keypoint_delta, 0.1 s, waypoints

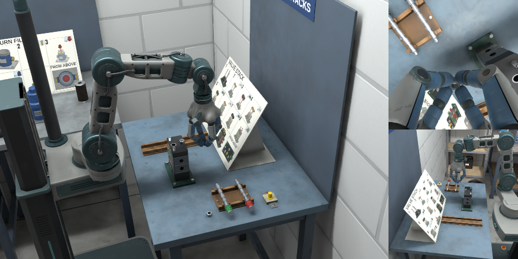R -10 903 1322, 1 100 0, -48 1 88, 12, tips 0 -13 156, 17 0 157, 0 17 157, -15 0 157. Base. Camera 1080, -3 54 84, 100 5 0

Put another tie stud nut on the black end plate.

R413473518499500516496500482t500508496i486502493m500485492r514502493 B500500500
